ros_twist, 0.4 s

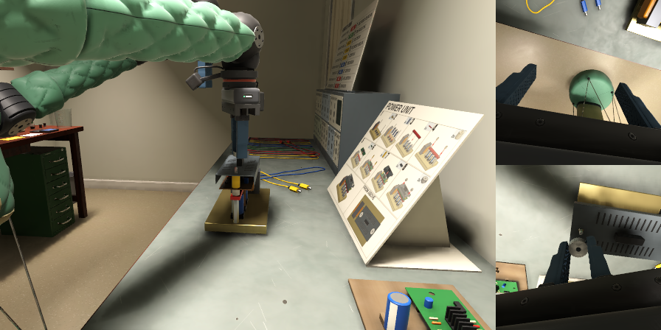R 800 -76 978, 1 0 -100, -32 95 0, 24. L 672 314 1105, 0 0 -100, 0 -100 0, 110. Camera 841 -711 1107, -4 97 -24, 100 4 1

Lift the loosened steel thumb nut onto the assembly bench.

right_twist: {linear: {x: 0.193, y: -0.061, z: 0.032}, angular: {x: 0.00, y: 0.01, z: -1.67}}
right_gripper: {position: 0.021}
left_twist: {linear: {x: 0.000, y: 0.001, z: 0.000}, angular: {x: 0.00, y: 0.00, z: 0.00}}
left_gripper: {position: 0.110}
